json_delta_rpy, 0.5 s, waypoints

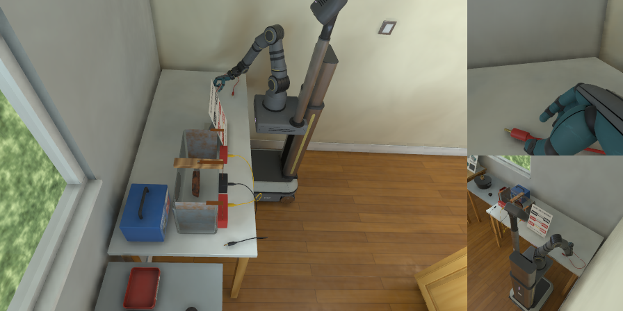R 423 -101 873, 33 67 -67, 89 -45 0, 17, tips 13 19 104, 13 60 105, 5 37 62. Base. Camera 390 1335 1906, -5 -65 -76, -100 1 7

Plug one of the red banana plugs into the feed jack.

{"arm": {"position": {"x": 15.8, "y": 15.6, "z": -14.9}, "rotation": {"roll": -0.1, "pitch": 0.4, "yaw": -1.0}, "grip": 0.11, "thumb": {"thumb_x": 0.0, "thumb_y": 2.3, "thumb_z": 0.0}, "index": {"index_x": 0.0, "index_y": -3.5, "index_z": 0.0}, "middle": {"middle_x": 0.0, "middle_y": 0.0, "middle_z": -1.0}}}
